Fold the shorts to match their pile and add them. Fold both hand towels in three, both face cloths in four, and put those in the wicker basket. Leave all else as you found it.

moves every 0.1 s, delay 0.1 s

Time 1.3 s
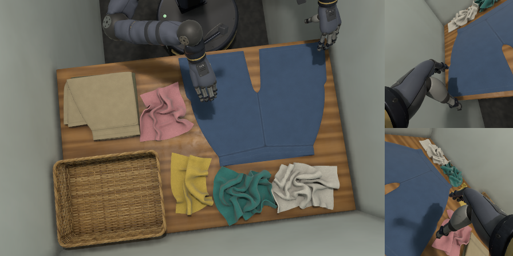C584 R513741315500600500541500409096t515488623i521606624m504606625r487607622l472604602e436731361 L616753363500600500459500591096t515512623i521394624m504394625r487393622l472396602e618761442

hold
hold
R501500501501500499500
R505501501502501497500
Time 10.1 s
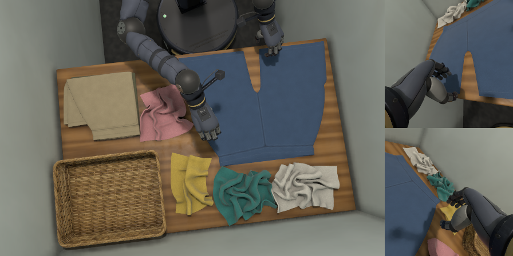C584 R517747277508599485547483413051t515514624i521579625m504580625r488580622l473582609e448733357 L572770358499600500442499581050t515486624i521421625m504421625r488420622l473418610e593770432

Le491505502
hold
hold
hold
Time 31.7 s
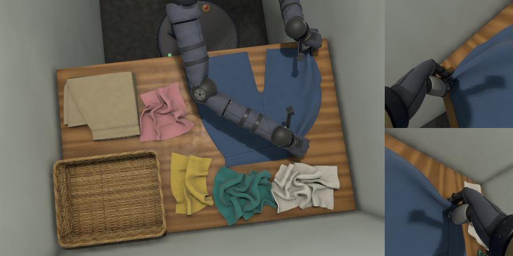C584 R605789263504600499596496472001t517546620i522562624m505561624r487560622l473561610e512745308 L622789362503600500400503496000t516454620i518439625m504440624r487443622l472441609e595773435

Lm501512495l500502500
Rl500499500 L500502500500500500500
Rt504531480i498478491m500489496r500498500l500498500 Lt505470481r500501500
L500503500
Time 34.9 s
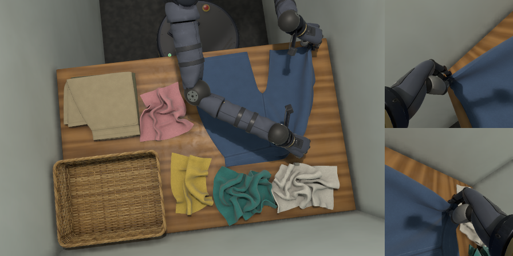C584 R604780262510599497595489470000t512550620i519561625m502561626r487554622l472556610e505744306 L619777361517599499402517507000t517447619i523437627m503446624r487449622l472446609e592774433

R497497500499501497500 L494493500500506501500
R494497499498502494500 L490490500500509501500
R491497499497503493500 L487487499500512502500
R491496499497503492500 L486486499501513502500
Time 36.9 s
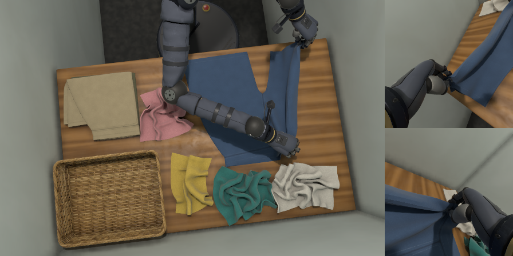C584 R596775261537591484584459463000t512550620i519561625m502561626r487554622l472556610e485750308 L605763360509599495415510552000t518447619i523436627m503446624r487449622l472446609e589774431

R509499499 L506499499500499500500 B494500490
R512499499500499500500 L508499499 B492500487
R517500499500498500500 L511499499500498500500 B490500484
R522499500500498499500 L514500501500498500500 B489500482
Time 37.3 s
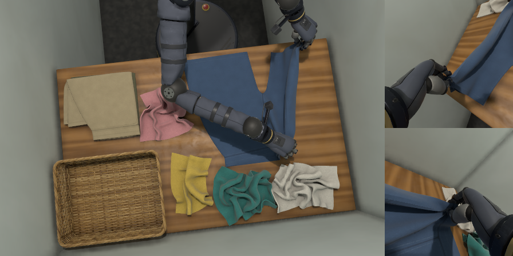C584 R593775259537592483583460462000t512550620i519561625m502561626r487554622l472556610e484750310 L603763358508600495416510554000t518447619i523436627m503446624r487449622l472446609e588774430

R526499500500497499500 L517500502499497500500 B488500480
R529499501500497500500 L519500503499497500500 B487500478
R532499502499497500500 L520499503500497499500 B486500477
R534500503499496500500 L521499504500496499500 B486500477
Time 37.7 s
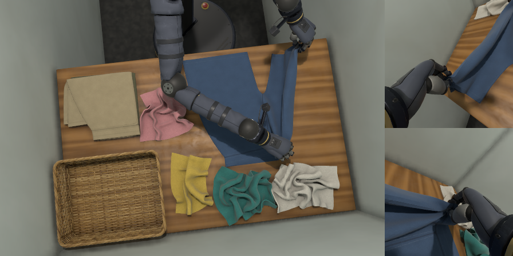C584 R590775257537591483582460460000t512550620i519561625m502561626r487554622l472556610e484750314 L602763356508599494417510555000t518447619i523436627m503446624r487449622l472446609e586773430

R536499503500496500500 L521500505500496500500 B486500478
R536499503500496500500 L522500506500496500500 B486500478
R536500505500496500500 L522500506500496500500 B487500479
R533499505499496500500 L520499506500496500500 B488500480
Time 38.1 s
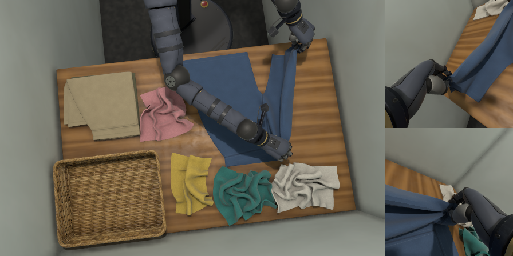C584 R589775257536592483582460460000t512550620i519561625m502561626r487554622l472556610e487747320 L601763356508599494418510556000t518447619i523436627m503446624r487449622l472446609e585773430

R532499504499496500500 L518499506500496500500 B489500483
R529500505500497500500 L517500507500496500500 B491500485
R526500506500497499500 L515500507500497500500 B493500488
R522500505499497500500 L513500507500497500500 B494500491
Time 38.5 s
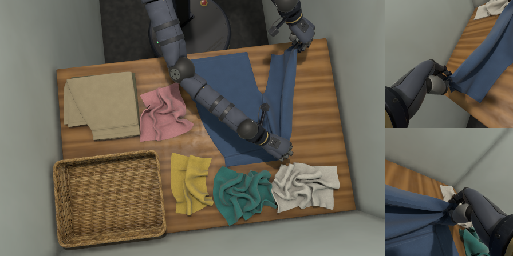C584 R590775258537591483582460460000t512550620i519561625m502561626r487554622l472556610e492743326 L602763356508599494417510555000t518447619i523436627m503446624r487449622l472446609e583772431

R518499505499498500500 L510500506 B496500495
R514499506500499500500 L507500507500498500500
R511500505500499500500 L505500506
R508501503500499500500 L504500504500499500500
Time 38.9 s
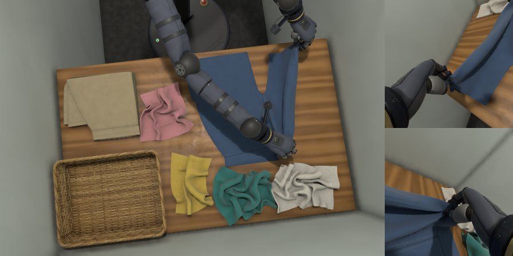C584 R594775260537591483583459462000t512550620i519561625m502561626r487554622l472556610e497740329 L603763359508599494416510554000t518447619i523436627m503446624r487449622l472446609e584773432

R504500502
hold
L499499501
hold
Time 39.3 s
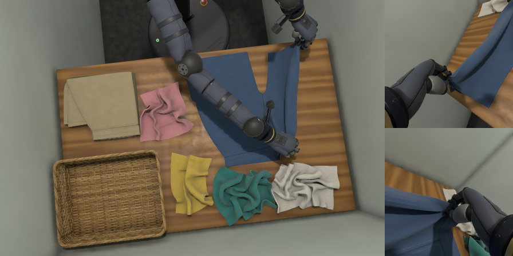C584 R596775261537591483583459463000t512550620i519561625m502561626r487554622l472556610e499739329 L604763359509599494416510553000t518447619i523436627m503446624r487449622l472446609e584773433

hold
hold
hold
Le510496503
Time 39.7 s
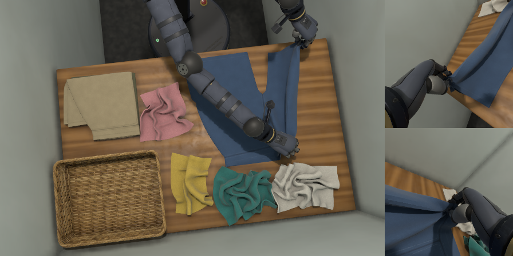C584 R596775260537591483583459463000t512550620i519561625m502561626r487554622l472556610e499739329 L604763359509599494416510553000t518447619i523436627m503446624r487449622l472446609e584773433

Le528488508
Le540481511
Le542476511
Le540472510
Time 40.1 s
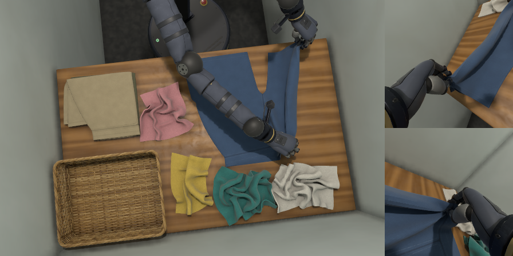C584 R596775261537591483583459463000t512550620i519561625m502561626r487554622l472556610e499739329 L604763359509599494416511553000t518447619i523436627m503446624r487449622l472446609e594768436

Le537469509
Le534467508
L500499500e531465507
Le529462506
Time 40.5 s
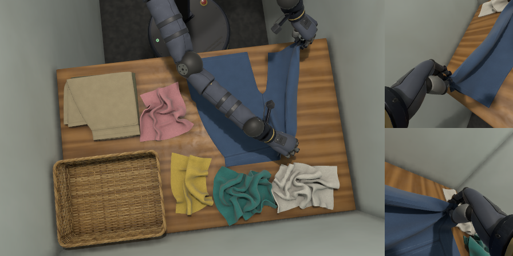C584 R596775260537591483583459463000t512550620i519561625m502561626r487554622l472556610e499739329 L604763359509599494416511553000t518447619i523436627m503446624r487449622l472446609e610755440

Le522467504
L500499501
hold
hold
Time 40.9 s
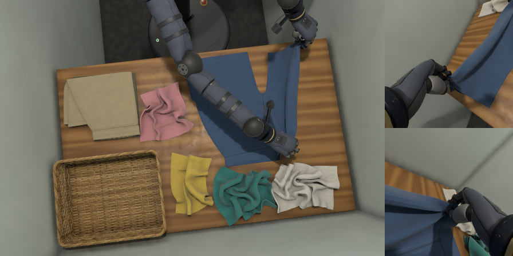C584 R596775260537591483583459463000t512550620i519561625m502561626r487554622l472556610e499739329 L604763359509599494416510553000t518447619i523436627m503446624r487449622l472446609e619743441

hold
R498498500 L495495500500501500500
R495497500499500499500 L490489499499503499500
R492496500499500498500 L484483498499505499500
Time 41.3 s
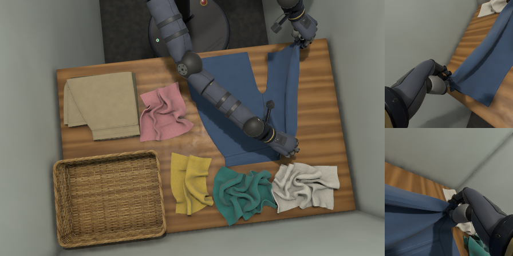C584 R595775260537591483583459463000t512550620i519561625m502561626r487554622l472556610e498740329 L603761359509599494416510554000t518447619i523436627m503446624r487449622l472446609e619743441

R490495499499501497500 L479479499499506498500
R489494499499501497500 L476478499498507498500
R489494500499501497500 L475479498498507498500e498490486
R488494499499501496500 L474481498498507498500e498486485
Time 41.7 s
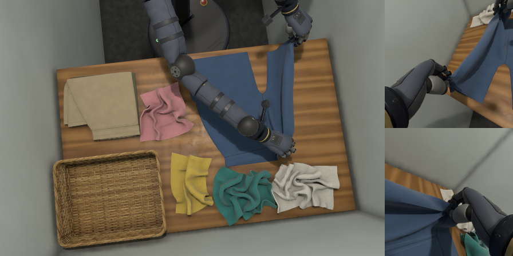C584 R591773260540589481581455463000t512550620i519561625m502561626r487554622l472556610e492743328 L594753359511599491422514561000t518447619i523436627m503446624r487449622l472446609e618741436

R488495499498501496500 L473483498499508498500e501479486
R487496499498500496500 L472486498499509498500i496530487e503473487
R487498499498500497500 L471488498498509498500l500501500e502471487
R487498499499501497500 L469492498498508498500e500471486
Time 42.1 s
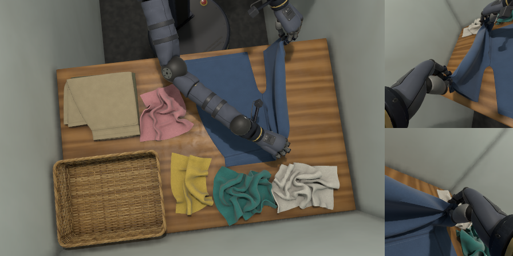C584 R586770260545586478578450463000t512550620i519561625m502561626r487554622l472556610e485747328 L583746357513598487430518569000t518447619i523436627m503446624r487449622l472446609e618732430

R487499499499501497500m502484492 L468496497498507499500e498471485
R487500498499501497500 L469501497499505499500e493473482
R488501498499500498500 L469503497499504500500e490475481
R489501498499500498500 L469505497499504500500e490475482
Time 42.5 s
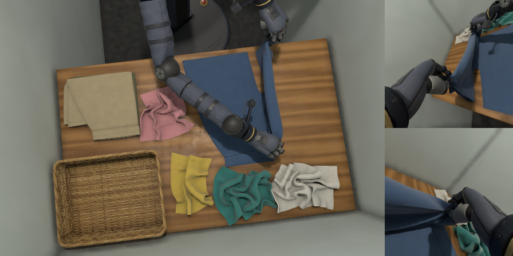C584 R581770259548584476576446463000t511550620i519561625m502561626r487554622l472556610e478750328 L569745356514598483437522575000t518447619i523436627m503446624r487449622l472447609e616720423

R488502498499501498500 L469507497499504500500e487475481
R489502499499501498500 L469509497500504500500e484475480
R489503499499500498500 L470510497500503499500e482475480
R489502498499500498500 L471511497499503499500e479482480
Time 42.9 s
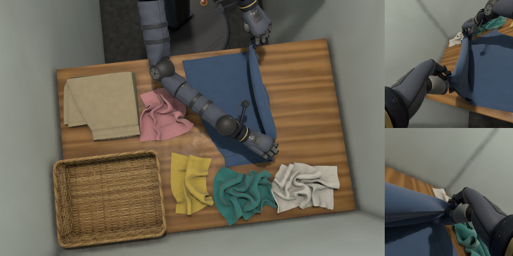C584 R576771258551583475574443463000t511550620i519561625m501561626r487554622l472556610e473752329 L556749354514597482442523578000t518447619i523436627m503446624r487449622l472447609e611709415

R489503498499501498500 L472512497499504500500e481494483
R489503498 L472514497500504501500
R489506499500501499500 L474516498501503501500
R490505499499501498500e495503501 L475518497501503501500e482519486
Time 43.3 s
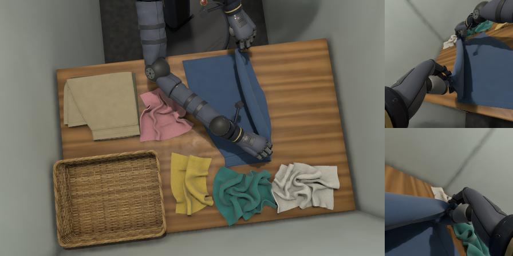C584 R571772257552581473572441463000t511550620i519561625m501561626r487554622l472556610e469754329 L544755353513597481445523581000t518447619i523436627m503446624r487449622l472447609e602706407

R490507499e492503503 L476520497e482523488
R491508499499500499500 L479523498501503501500e483530492
R492509499499501499500 L481524498e486537496
R495508499 L487521498501502501500m501510495e490536500
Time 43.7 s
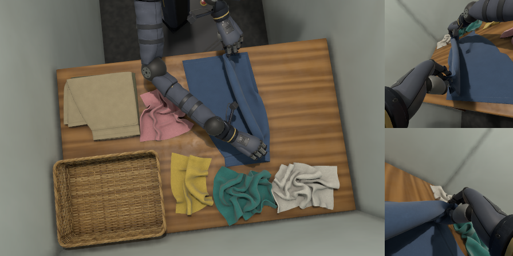C584 R567776257554580472571440463000t511550620i519561625m501561626r487554622l472556610e465756331 L534764352511598482448521583000t518447619i523436627m503446624r487449622l472447609e594715402

R497505499500500499500 L492515499e494530503
R498502500500500499500 L496508500500501500500e498518503
hold
hold
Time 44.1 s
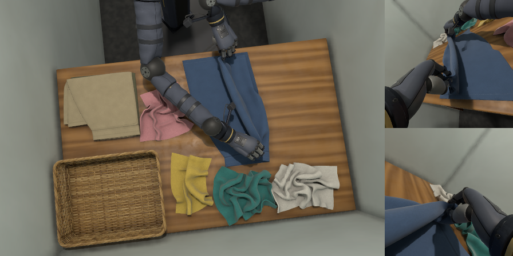C584 R566778257554579472570439463000t511550620i519561625m501561626r487554622l472556610e464757332 L531770351511598482449521584000t518447619i523436627m503447624r487449622l472447609e591728402

hold
hold
R501500500
hold
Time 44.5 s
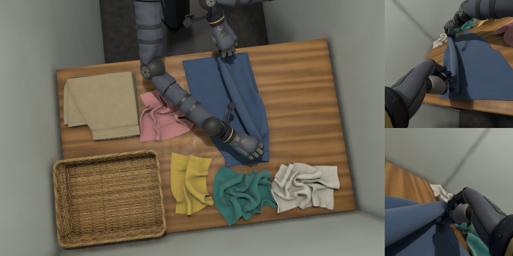C584 R565778257554579471570439463000t511550620i519561625m501561626r487554622l472556610e464757332 L531770351511598482449521584000t518447619i523436627m503447624r487449622l472447609e591728402

hold
R499501500499499498500 L498503500501500499500
R498502499498499497500 L496508499502499498500e490511498
R497505499498498495500 L493513499504497496500e484518497
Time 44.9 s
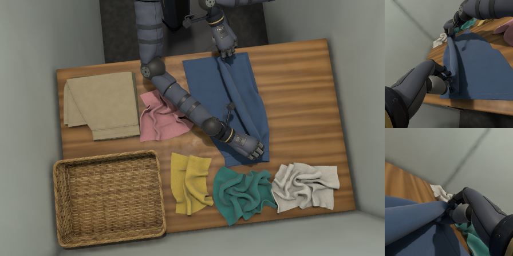C584 R565778257556578471569437464000t511550620i519561625m501561626r487554622l472556610e464758332 L530770351512598483449520584000t518447619i523436627m503447624r487449622l472447609e590728402

R497505499497497494500 L491516498505497495500e478523497
R496506499497497493500 L490518498505497494500e476524498
R496505499496497493500 L491518498505496495500e476522499
R497504499497498494500 L493515499504497496500e480517499
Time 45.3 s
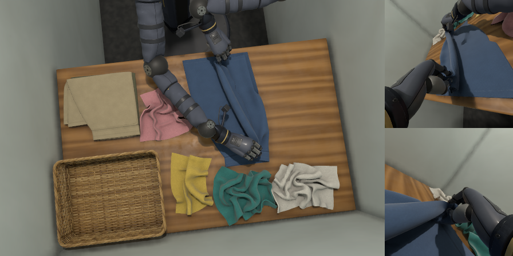C584 R564780256564571471564430469000t511550620i519561625m501561626r487554622l472556610e466762336 L527778350520598491446518582000t518447619i523436627m503447624r487449622l472447609e582737401

R499503499498499495500 L495511499503498496500e486512500
Le492506500
R500500500
L500500501
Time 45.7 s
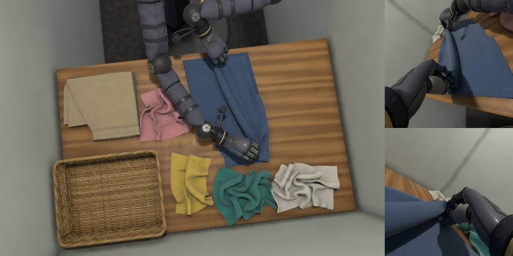C584 R564781256568567470561426472000t511550620i519561625m501561626r487554622l472556610e469765339 L525781350524597495445518581000t518447619i523436627m503447624r487449622l472447609e576742401

hold
Rt509529481m503485493 Lt503474483
Rt507521488i501479492m503487494r500500499 Lt501483490i497526490m502507497r500499500l500498500
R500499500500499501500t505500500i501490497m503494497r500504499l500504500 L499500500t499503501i498514496m501499500r500494500l500494500
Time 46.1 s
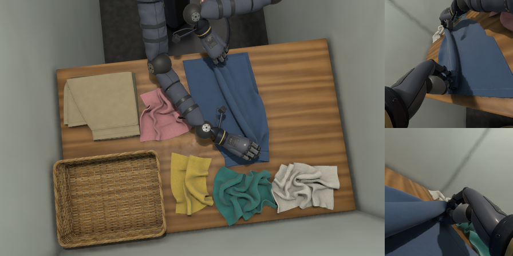C584 R563781256568567470561426472000t512550620i519561625m502561627r487554622l472556610e469765339 L525781350524597495445518581000t518446619i523436627m503447624r487449622l472447609e576742401

R499498500500499502500t503486504i501498499m502498498r500506500l500506500 Lt497518505i498506498m501494501r500492500l500493500
Rt502482505i499500500m501500499r501507500l500506500 Lt497520506r500493500l500493500
R499499500501500501500t503481504i499502500m500502499r500506500l500506500 L499500501t496524505i498502498m501491501r500493500l500493500
R500499500501500501500t502485502i500504501r500504500 Lt497517502i499500499r500496500
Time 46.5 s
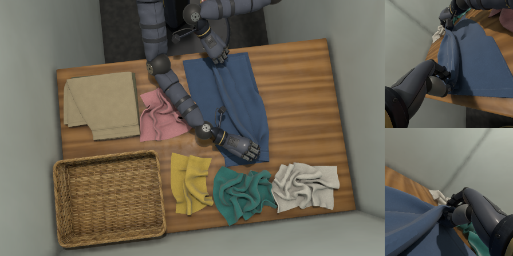C584 R563781256567568471562427473009t515536624i521560625m504560625r488560622l472562610e468764338 L525781350524597495445518582008t516463624i521440626m504441625r487441622l472439609e575742401

R500499500t501490500i500505500m500504500r500505500l500505500 L499499500i499495499m500493500r500494500l501494500
R499499500500500502500t499499500i500503500r500503500 Lt500501500m500497500r500497500
Rt499500499i500505500m500505500r500505500l500505500 L499499500t501500500i500493500m500494500r500494500l500494500
R499499500501500501500m500504500l500504500 Lt501500499i500493500r500495500l500495500
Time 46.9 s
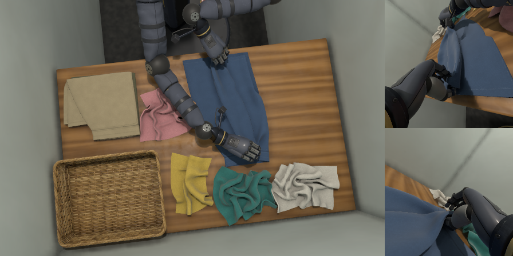C584 R563780256565570471564429472024t515526625i521565625m504565625r487566622l472567610e468763337 L524781350524597495445518582025t514475625i520435624m504434625r487435622l473433609e575742401

R499499500501500501500t500497500i500505500m500506500r500505500l500506500 Lt501503499i500491500m500495500r500494500l500495500
R499498500i500503500m500503500r500503500l500503500 L499500500i500496501
R500499500500500501500t500495500i500505500m500505500r500505500l500505500 Lt500505500i501497501m500496500r500495500l500495500
R499499500501500501500t500497500i500503500m500503500r500503500l500503500 L499499500t500505501i501498501m500496500r500495500l500495500
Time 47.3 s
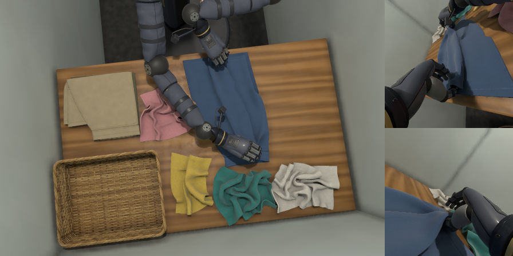C584 R562780256565571472565429471031t515524625i521570626m504570625r487571622l472573610e467763336 L524781350524597495445518582034t515477624i520427625m504429625r487429622l473427609e575742400

R499498500501500501500t500494500i500506500m500506500r500506500l500506500 Lt500505500i501497500m500495500r500495500l500495500
R499499500500500502500t500497500i500502500m500502500r500502500l500503500 Li500497500l500497500
R499499500t500494500i500506500m500506500r500506500l500506499 L499500500t500505500i500496500m500496500r500496500l500495500
R499499500501500501500t500497500i500502500m500502500r500502500l500502499 Lt500503500l500497500
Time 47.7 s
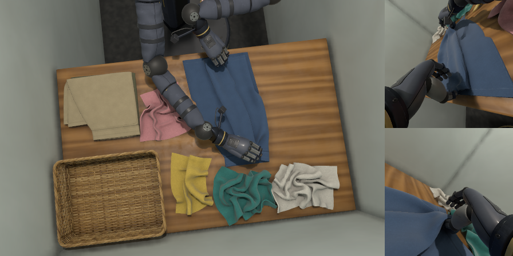C584 R562780256563573472566431471041t515519625i521575626m504575626r487576622l472578610e466762335 L524781350524597495445518582043t515482624i521424626m504424626r487424622l473422609e574742400

R499499500501500501500t500494500i500506500m500506500r500506500l500506500e495495496 L499500500t500505500i500495500m500495500r500495500l500495500
Rt500497500i500502500m500502500r500502500l500502500 Lt500503500i500497500m500497500r500497500
R499499500500500501500t500494500i500506500m500506500r500506500l501503500 L499499500t500506500i500494500m500494500r500494500l500495500
R500499501501500501500t500495500l501504500 Lm500496500l500496500
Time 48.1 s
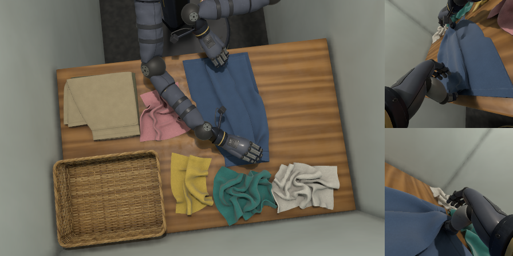C584 R561779255562573473567432470051t515514625i521580626m504580626r487580622l472583609e464760334 L523781350524597495445518582052t515487624i521420626m504419626r487419622l472417609e574742400

Ri500504500r500504500l501503500
R500499500l500503500
hold
hold
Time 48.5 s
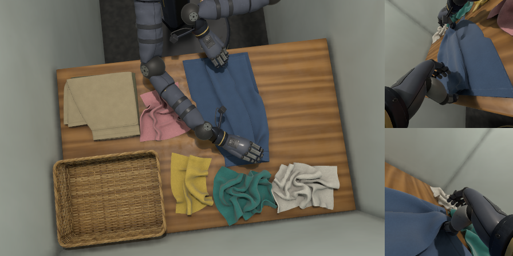C584 R561779256561574473568433470060t515509625i521584626m504584626r487584622l473587609e464760334 L523781350524597495445518582060t515491624i521416626m504416626r487415622l472413609e574742400

R495499499501500502500 L502498500501501502500
R490497498501500505500 L505495501501503504500
R486493498502500507500 L511493501502506506500
R486492501504500509500 L514492501502509508500
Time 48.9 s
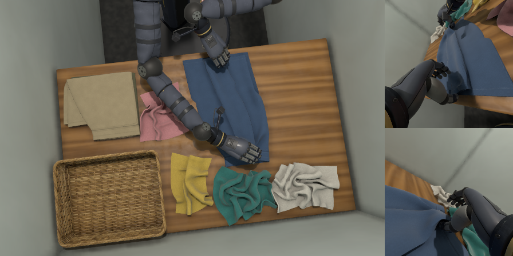C584 R558778255558577474571437469060t515509625i521584626m504584626r487585622l473587609e461758332 L524779350520598496447514584060t515491624i521416626m504416626r487415622l472413609e576742401

R491492503506500512500 L515494501502508508500
R498493505506500513500 L513496501502506507500
R502494506506501513500 L511498500502505505500
R504494506506501513500 L510499500501505504500
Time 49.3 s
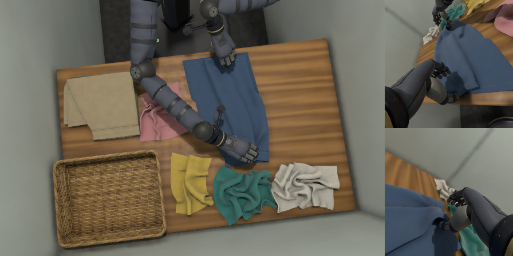C584 R555776257544588481580452464060t515509625i521584626m504584626r487585622l473587609e456750327 L530777350509600497455506589060t515491624i521416626m504416626r487415622l472413609e587742406

R506493506506501513500 L510500500501504504500
R507494507506501513500 L511499501501504504500
R508496508506501513500 L510499501501504504500e515497509
R508497508506502513500 L509499500501504504500
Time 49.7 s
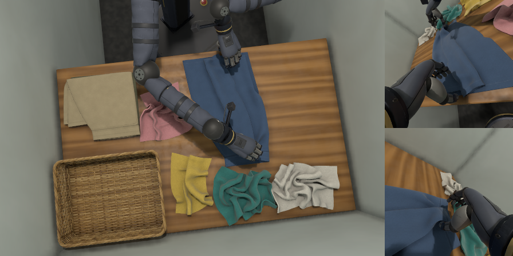C584 R556774260525596488587472459060t515509625i521584626m504584626r487585622l473587609e460743323 L534777350503600499461502592060t515491624i521416626m504416626r487415622l472413609e594742410

R508499510506502513500 L509501500502504503500
R508502511506501513500 L509503501503503502500
R510506513507501513500 L508506501503503501500
R510509513506502513500 L507507500502503501500
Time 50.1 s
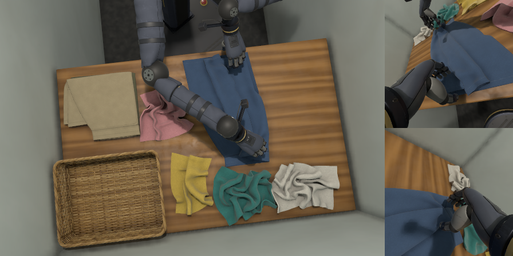C584 R559774264506600497589493455060t515509625i521584626m504584626r487585622l473587609e469738321 L538778350499600502466498594060t515491624i521416626m504416626r487415622l472413609e599741413

R509509510505502510500 L506507501502502501500
R506508507503501507500 L503506501502501501500
R503504504502500504500 L501504500501501500500
L500501500
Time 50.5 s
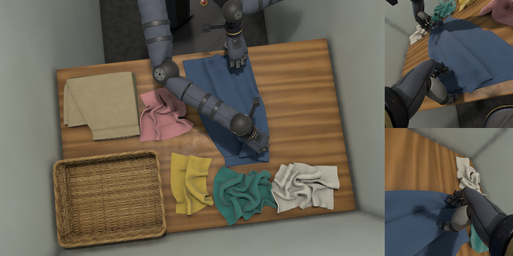C584 R562778269493600504588508454060t515509625i521584626m504584626r487585622l473587609e478735321 L540781351498600505469495595060t515491624i521416626m504416626r487415622l472413609e601742416

hold
hold
R500503501 L502502500
R500506501 L503504500
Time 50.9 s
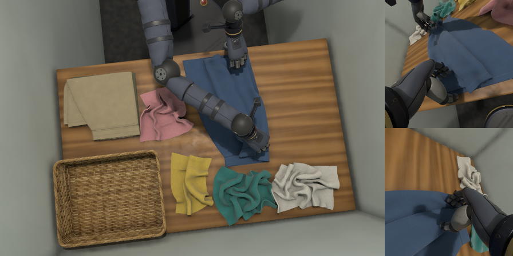C584 R562778269492600505588509454060t515509625i521584626m504584626r487585622l473587609e479735321 L540781351498600505469495595060t515491624i521416626m504416626r487415622l472413609e601742416

R500509500 L503507500
R500511500 L503508501
R501513500 L502509501
R500512500 L501509500
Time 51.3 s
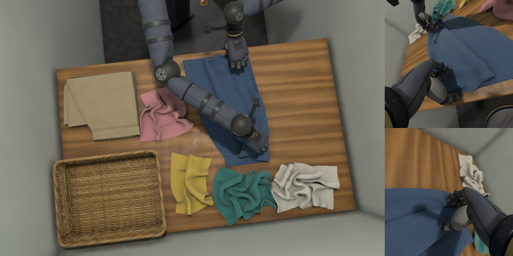C584 R562783269492600505588509454060t515509625i521584626m504584626r487585622l473587609e479737322 L541784351498600505469495595060t515491624i521416626m504416626r487415622l472413609e601743417

R497509500500501500500 L498507500500502500500
R494506499 L494504499500505500500
R490503497500501500500 L489502498500506500500
R487501496 L486501497500505500500
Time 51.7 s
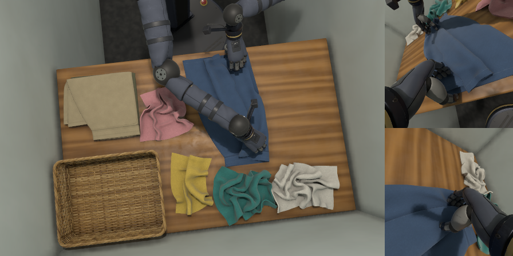C584 R561786269492600505588509453060t515509625i521584626m504584626r487585622l473587609e479738322 L540787351499600505473495596060t515491624i521416626m504416626r487415622l472413609e601745418

R486500496500501500500 L485500497500504500500
R486500497m500501500 L485500497500503500500e492497491
R486501497500501500500 L485500498500503500500
R487501497 L485499497500503500500
